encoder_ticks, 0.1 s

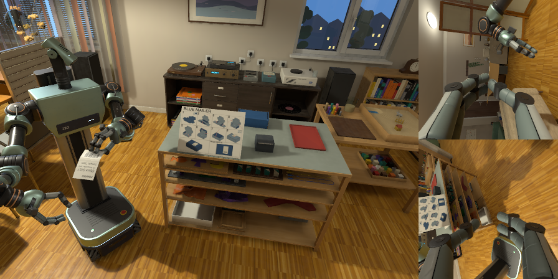R joints 67 20 50 56 -108 88, 689 -273 1034, 20 67 -72, 19 -75 -64, 30, tips 0 -24 145, 12 23 147, -12 23 146. L joints 59 -18 76 50 -77 -36, 676 -109 1222, 38 -91 -14, -9 11 -99, 0, tips 0 7 144, 12 -6 146, -12 -6 147. Torso joints 627. Base. Camera 1481 -333 1754, -59 60 -54, 70 72 3
2808,2278,2612,2681,818,3049,30,0,-24,145,12,23,147,-12,23,146,2723,1844,2918,2619,1178,1636,0,0,7,144,12,-6,146,-12,-6,147,627,0,0,2048

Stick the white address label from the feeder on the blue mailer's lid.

2807,2278,2616,2682,817,3051,30,0,-24,145,12,23,147,-12,23,146,2723,1844,2920,2619,1176,1637,0,0,-6,138,12,4,141,-12,6,141,627,-1,1,2048
